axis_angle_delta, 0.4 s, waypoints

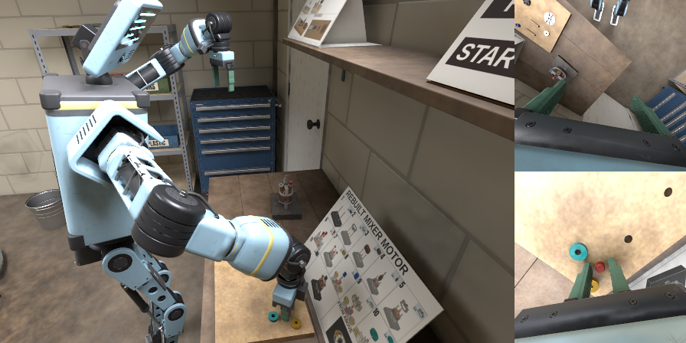R 267 -615 854, 0 0 -100, 85 53 0, 28. L 431 11 1317, 0 0 -100, 0 100 0, 110. Base. Camera -54 -992 1547, 46 74 -48, 84 -54 -2

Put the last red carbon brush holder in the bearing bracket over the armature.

right position: 0.0 0.0 0.0; gripper: 0.0
left position: 0.0 0.0 0.0
base: 0.0 0.0 0.0
